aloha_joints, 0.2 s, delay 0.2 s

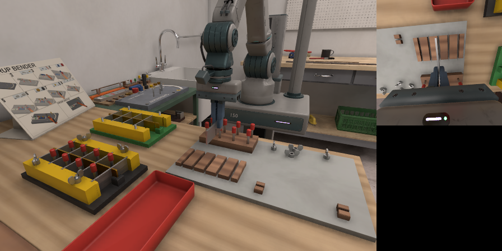R joints 7 22 5 113 -2 45 0, 510 -22 132, 1 0 -100, -1 -100 0, 3. Torso joints 503. Base. Camera 1043 167 371, -81 -43 -40, -46 89 -3
[0.123, 0.376, 0.087, 1.974, -0.040, 0.788, -0.003, 0.03, 0.503, 0.000, 0.000, 0.000]

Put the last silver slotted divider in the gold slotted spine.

[0.326, 0.339, 0.043, 2.029, -0.018, 0.770, -0.262, 0.00, 0.503, 0.000, 0.000, 0.000]
